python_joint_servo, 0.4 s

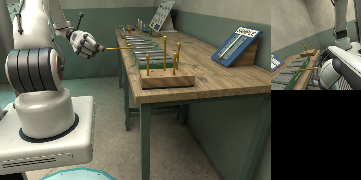R joints -93 36 93 -99 147 151, 250 413 887, 84 -16 -51, -8 -98 18, 0, tips 25 52 153, 26 80 157, 9 64 89, -14 61 80, -31 59 73. Torso joints 362. Base. Camera 248 -527 1118, 13 89 -43, 99 -16 -2
arm.servo_j([-1.616, 0.634, 1.628, -1.729, 2.562, 2.641])
arm.gripper.move(0.000)
arm.move_thumb(0.025, 0.052, 0.153)
arm.move_index(0.026, 0.080, 0.157)
arm.move_middle(0.009, 0.064, 0.089)
arm.move_ring(-0.014, 0.061, 0.080)
arm.move_little(-0.031, 0.059, 0.073)
torso.move(0.362)
base.move(0.000, 0.000, 0.000)

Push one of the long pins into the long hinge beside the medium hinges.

arm.servo_j([-1.665, 0.673, 1.634, -1.665, 2.548, 2.723])
arm.move_thumb(0.027, 0.062, 0.149)
arm.move_index(0.029, 0.067, 0.150)
arm.move_ring(-0.015, 0.061, 0.080)
arm.move_little(-0.030, 0.059, 0.073)
